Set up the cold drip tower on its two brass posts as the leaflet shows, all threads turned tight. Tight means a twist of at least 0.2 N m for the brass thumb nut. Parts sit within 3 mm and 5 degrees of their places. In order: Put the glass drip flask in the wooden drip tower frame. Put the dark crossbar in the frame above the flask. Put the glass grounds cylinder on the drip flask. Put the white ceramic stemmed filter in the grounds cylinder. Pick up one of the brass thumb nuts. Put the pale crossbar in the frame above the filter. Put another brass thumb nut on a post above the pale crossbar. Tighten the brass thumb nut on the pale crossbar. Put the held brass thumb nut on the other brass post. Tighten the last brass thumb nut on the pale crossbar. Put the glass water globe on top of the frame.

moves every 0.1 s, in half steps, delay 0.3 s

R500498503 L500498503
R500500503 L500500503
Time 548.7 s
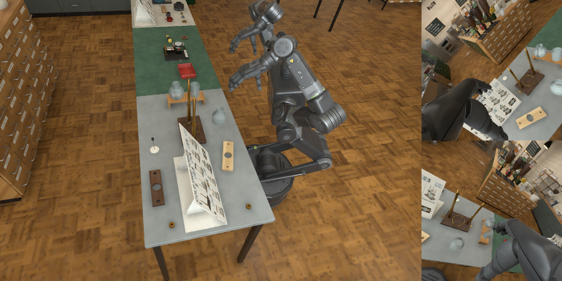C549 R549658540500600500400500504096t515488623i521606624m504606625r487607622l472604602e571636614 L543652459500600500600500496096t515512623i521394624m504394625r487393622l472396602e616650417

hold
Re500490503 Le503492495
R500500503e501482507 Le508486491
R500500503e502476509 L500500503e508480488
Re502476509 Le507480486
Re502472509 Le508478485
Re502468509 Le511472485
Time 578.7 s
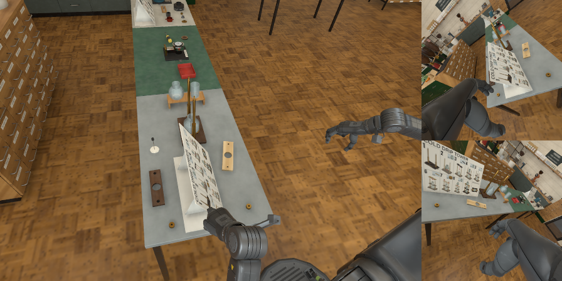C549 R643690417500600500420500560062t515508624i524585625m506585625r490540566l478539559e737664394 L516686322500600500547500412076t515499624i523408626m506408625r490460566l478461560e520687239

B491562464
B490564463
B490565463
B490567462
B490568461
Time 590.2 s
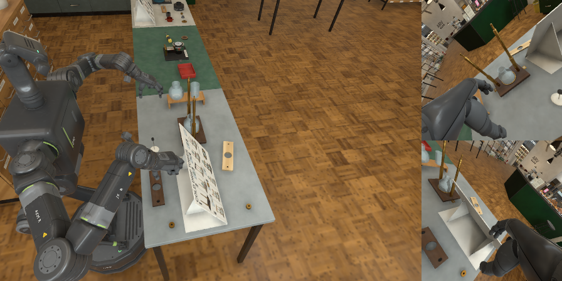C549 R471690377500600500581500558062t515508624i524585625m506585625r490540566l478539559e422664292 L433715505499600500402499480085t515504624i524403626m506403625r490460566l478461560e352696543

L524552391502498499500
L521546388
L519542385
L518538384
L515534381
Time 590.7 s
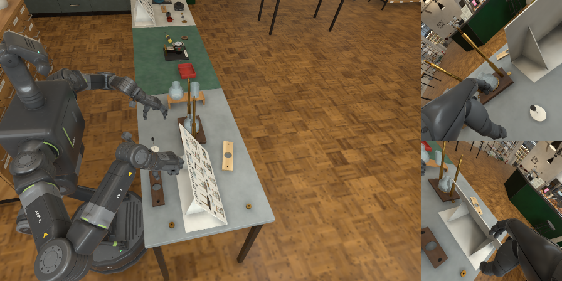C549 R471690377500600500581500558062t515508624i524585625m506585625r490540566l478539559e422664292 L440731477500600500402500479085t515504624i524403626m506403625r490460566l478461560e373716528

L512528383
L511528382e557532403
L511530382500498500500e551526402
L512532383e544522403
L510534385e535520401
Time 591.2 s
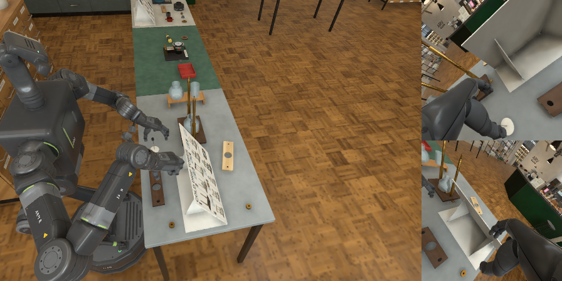C549 R471691376500600500581500558062t515508624i524585625m506585625r490540566l478539559e422664292 L444738451500600500402500479085t515504624i524403626m506403625r490460566l478461560e389728505

L510536385e529516403
L509538386497498500500e521510404
L510544393497496500500
L510550406499496498500
L506552438500496500500
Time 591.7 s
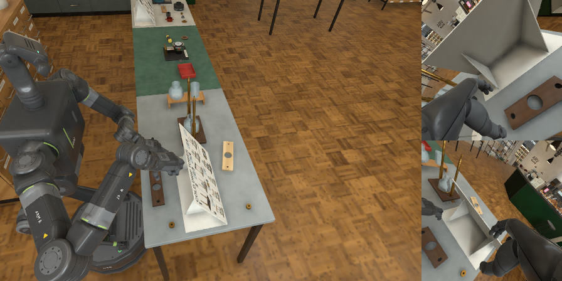C549 R471691376500600500581500558062t515508624i524585625m506585625r490540566l478539559e422664292 L447747422500600501402500478085t515504624i524403626m506403625r490460566l478461560e397732481

L503548472
L498530494
L498512501499500498500
hold
hold
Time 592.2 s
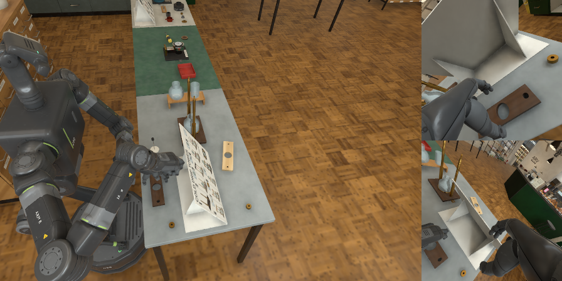C549 R471691376500600500581500558062t515508624i524585625m506585625r490540566l478539559e422664292 L448759405499600501403499475085t515504624i524403626m506403625r490460566l478461560e396734470

L500498503
hold
hold
L499498506
hold
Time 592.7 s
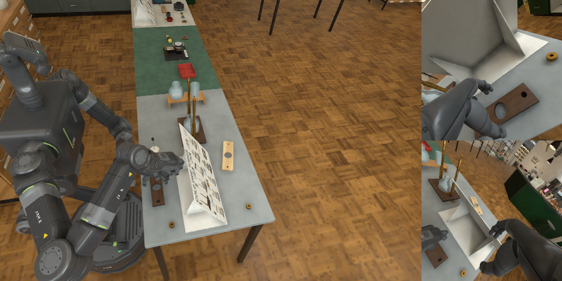C549 R471691376500600500581500558062t515508624i524585625m506585625r490540566l478539559e422664292 L448759406500600500403500475085t515504624i524403626m506403625r490460566l478461560e396734470

hold
hold
L498508501t500496500i500504500m500505500
L497520503t500495500
L497534503i500504500m500505500
L497538503t500496500i500504500m500505500
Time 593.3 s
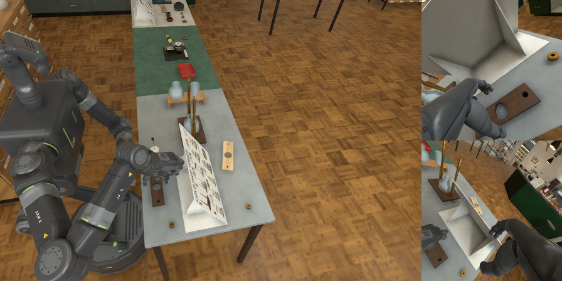C549 R471691376500600500581500558062t515508624i524585625m506585625r490540566l478539559e422664292 L448759406500600500403500475085t515503624i524403626m506403625r490460566l478461560e396735470

L497534500t500496500i500504500m500505500e494504505
L498526501t500496500i500504500m500505500
L498514501t500496500i500504500m500505500
Lt500496500i500504500m500505500
Lt500496500i500504500m500505500
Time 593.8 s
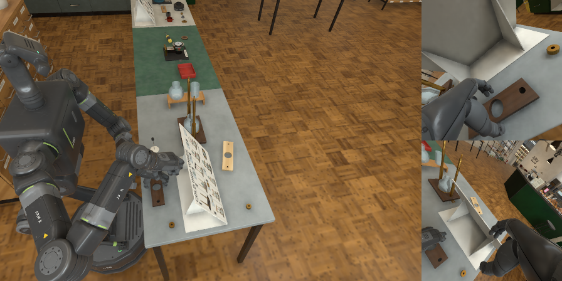C549 R471691376500600500581500558062t515508624i524585625m506585625r490540566l478539559e422664292 L448768406500600500403500475068t515495625i523411626m506413625r490460566l478461560e394736472

Lt500496500i500504500m500505500
Lt500496500i500505500m500505500
Lt500496500i500505500m500502500
Lt500501500i500505500m500499500
Lt500499500i501500500m500501500
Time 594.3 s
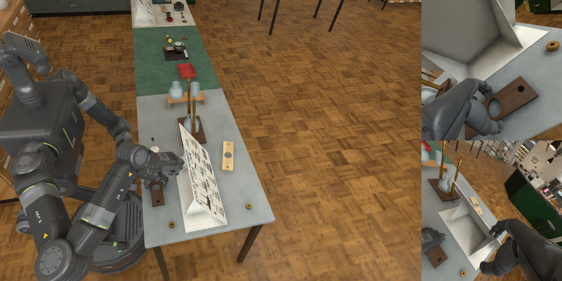C549 R471691376500600500581500558062t515508624i524585625m506585625r490540566l478539559e422664292 L448769406500600500403500475057t515490625i523417626m506419625r490460566l478461560e393736472

Lt500486499i500506499m500508498r500500498l501500499
Lt501471495i499512498m500514496r500500497l501500497
Lt503463491i498517497m500518495r500500497
Lr500500497l500500497
Lt503463491i498519497m499520495r500500497
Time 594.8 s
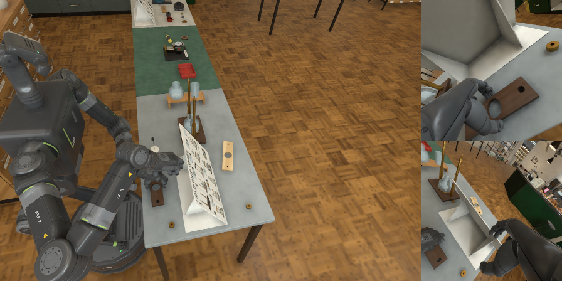C549 R471691376500600500581500558062t515508624i524585625m506585625r490540566l478539559e422664292 L448769406500600500403500475053t515489624i524421625m506421625r490460564l479461558e393736472

Lr500500497l500500498
L500498500r500500497l501499498
hold
Lr500499497l500499498
L498498501
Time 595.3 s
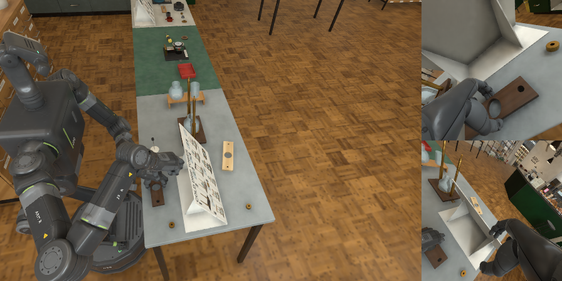C549 R471691376500600500581500558062t515508624i524585625m506585625r490540566l478539559e422664292 L448769406500600500403500475052t515488625i523421625m505421625r491460559l479460554e393736472

hold
L498488501r499499499l500499498
L498472504
L499446514
L497424531r500498499
L498408548e523482528
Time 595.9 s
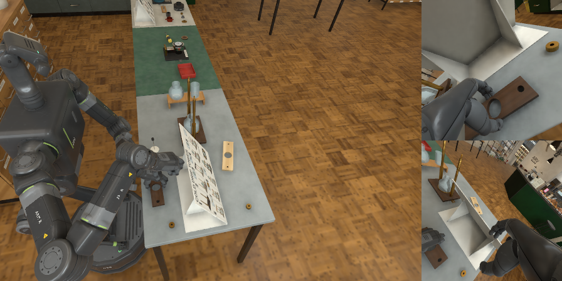C549 R471691376500600500581500558062t515508624i524585625m506585625r490540566l478539559e422664292 L448768406500600500403500475052t515488625i523421625m505421625r490459557l478459551e394736472

L499400561e527478535
L498412557e526478531
L498442541
L499466524
L501476517
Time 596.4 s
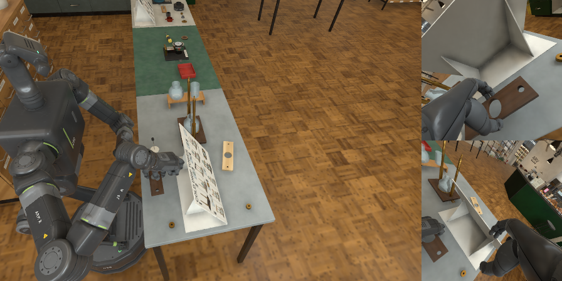C549 R471691376500600500581500558062t515508624i524585625m506585625r490540566l478539559e422664292 L448746417500600500403500475052t515488625i523421625m505421625r490457556l478458551e398732478

L502472509499504498500e537464529
L501468507e587402570
L499474521500500500500e600368586
L500478531e565400563
L498468535e525448539
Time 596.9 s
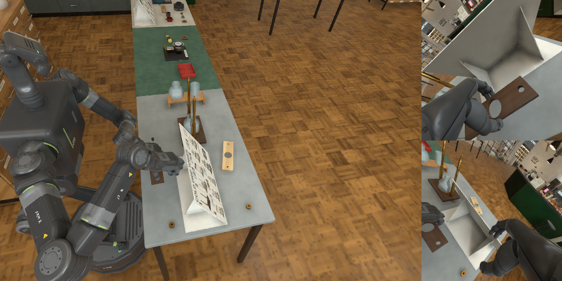C549 R471691376500600501581500558062t515508624i524585625m506585625r490540566l478539559e422664292 L448739420501600499403501477052t516488625i523421625m505421625r490457556l478458551e407724485

L502440546e517446543
L504416561e523412565
L509404576e521382581
L510404578501500502500t501463490e511372582
L513408581e494370583
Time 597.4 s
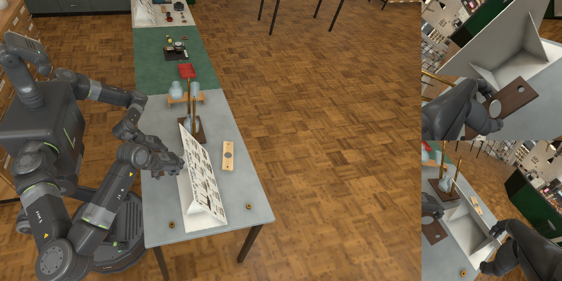C549 R471690376500600501581500558062t515508624i524585625m506585625r490540566l478539559e422664292 L449728430500600500403500476052t516488625i523421625m505421625r490457556l478458551e417703499

L515410581e477368582
L518412581e460384580
L519412583e451412569
L524416584e448442559
L526422588
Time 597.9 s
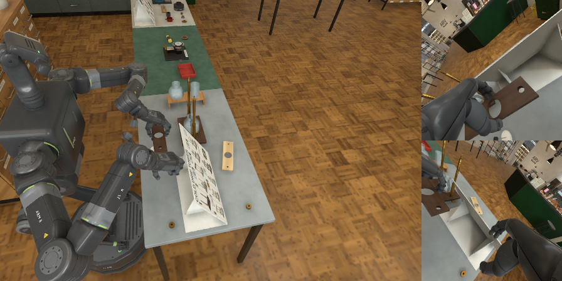C549 R471691376500600500581500558062t515508624i524585625m506585625r490540566l478539559e422664292 L452709447500600500403500476052t514488624i523421625m505421625r490457556l478458551e414673519

L533426590
L537428591
L538432593
L541438593
L545442595
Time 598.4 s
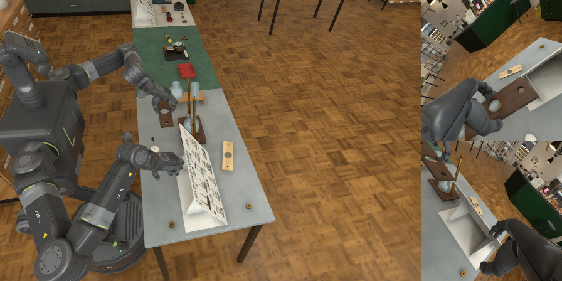C549 R471691376500600500581500558062t515508624i524585625m506585625r490540566l478539559e422664292 L459690467500600500403500476052t514488624i523421625m505421625r490457556l478458551e402663532

L550450594
L557460593
L563480588t503463491
L568508579
L561532558
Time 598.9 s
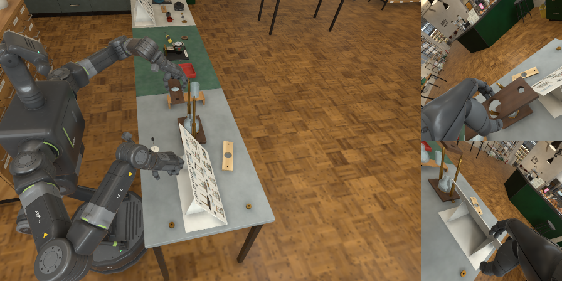C549 R471691377500600500581500558062t515508624i524585625m506585625r490540566l478539559e422664292 L472676492499600500403499476052t514488624i523421625m505421625r490457556l478458551e396660536

L544542534
L523536512
L507520502
L499506498
hold
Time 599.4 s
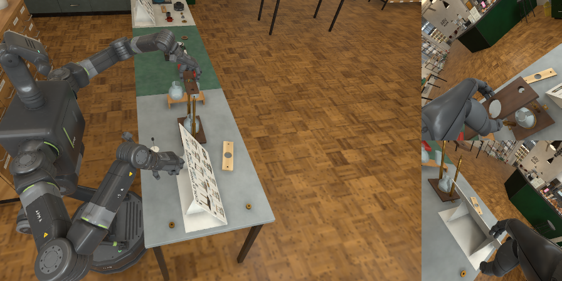C549 R471691377500600500581500558062t515508624i524585625m506585625r490540566l478539559e422664292 L485681505499600500403499476052t514488624i523421625m505421625r490457556l478458551e397663535

hold
hold
hold
hold
L497498497
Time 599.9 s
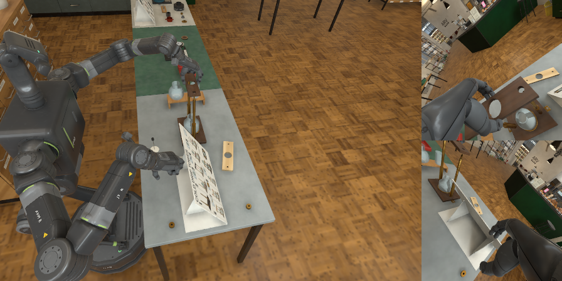C549 R471691377500600500581500558062t515508624i524585625m506585625r490540566l478539559e422664292 L485683505500600500403500476052t514488624i523421625m505421625r490457556l478458551e397664535

hold
Lt504463490
L497496500
hold
hold
L497500500500502500500
